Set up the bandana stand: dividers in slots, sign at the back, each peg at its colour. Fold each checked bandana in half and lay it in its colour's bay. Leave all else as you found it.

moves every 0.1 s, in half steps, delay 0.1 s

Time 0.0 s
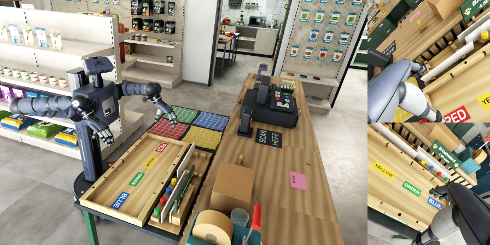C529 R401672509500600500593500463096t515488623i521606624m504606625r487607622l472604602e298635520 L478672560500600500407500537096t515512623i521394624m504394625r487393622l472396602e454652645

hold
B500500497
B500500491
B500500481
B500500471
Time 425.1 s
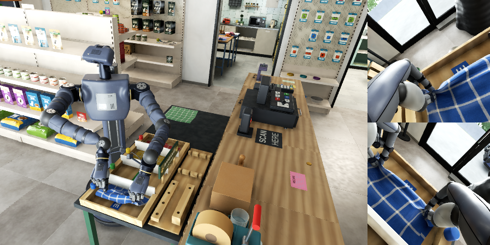C529 R412717467510599493493493400000t516546623i516560625m507545562r490543556l478542551e333649518 L450717450490599496533507594000t513465624i517452624m506455563r490457556l478458551e476674552

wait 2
L500500500
R498502500 L498502500
R499506498 L499506498
R499508496e502500500 L499508496
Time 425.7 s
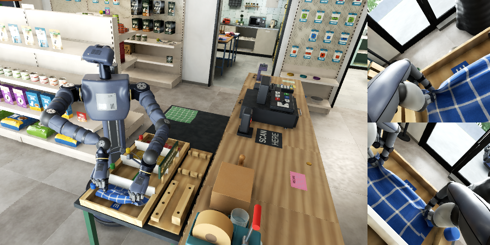C529 R411718467510599492493493400000t516546623i516560625m507545562r490543556l478542551e333649518 L450718450490599496533507594000t513465624i517452624m506455563r490457556l478458551e476674552

R499508496e504498501 L499508496e497496497
R499504498 Lt504480493i503517492
R498502500t500501499i501496498m500500502r500499502l500499501 L500502500t504486496i502509496m500501502r500501502l500501501
Rt500490501i500501500m500499507r500498506l501498505 Lt502498499i499495500m500501506r500502506l501502505
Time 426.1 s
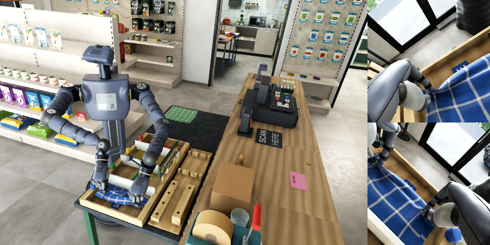C529 R411719466510599492493493400000t516546623i516560625m507545562r490543556l478542551e334649518 L450719449490599496533507594000t513465624i517452624m506455563r490457556l478458551e475673552

Rt499483501i499505500m500498508r500497507l501498506 Lt502506501i498484501m500503509r500503507l501502508
R500500500t499483501i499506501m500499506r500499507 Lt502508501i497483501m500501508r500501507
Rt499490500 Lt501508501i498486501m500500502
Rt500496500m499500502r500500502l500500502 Li499495500m500499502r500500502l500500502
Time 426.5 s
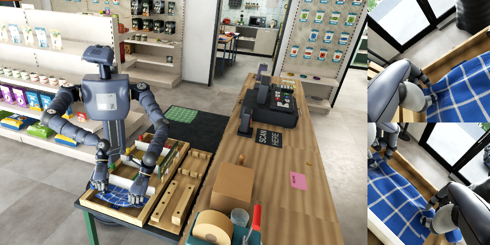C529 R411719466510599492493493400009t515530624i515564625m507543570r490540564l479540557e334650518 L449719449490599496533507594008t515470624i516437625m507458572r490460564l479461558e475673552

Rm499500502r500500502 Lt500501500r500500502
Rm500500502l500500502 Li500501500m500500502
Rm500500502
hold
Rl500499501 Lm500499501
R500500500m500501501
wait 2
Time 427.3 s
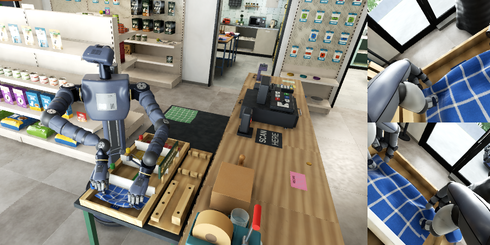C529 R411719466510599492493493400011t515528624i515566626m506543574r490540566l478539560e334650518 L449719449490599496533507594012t515472624i515434625m507456574r490460566l479461560e475673552

R499500498 L499498498
R499498498 L499498496
R497496495 L497496495
R497492495 L497494495
R499484498 L499484498
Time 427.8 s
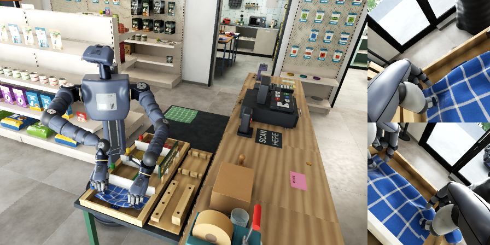C529 R411719466510599492493493400012t515528624i515566626m506544574r490540566l478539560e334650518 L449719449490599496533507594012t515472624i515434625m507456574r490460566l479461560e474673551

R498476500 L498476500
R498470501 L500468500
R500466502 L500466502
R500464502 L498464501
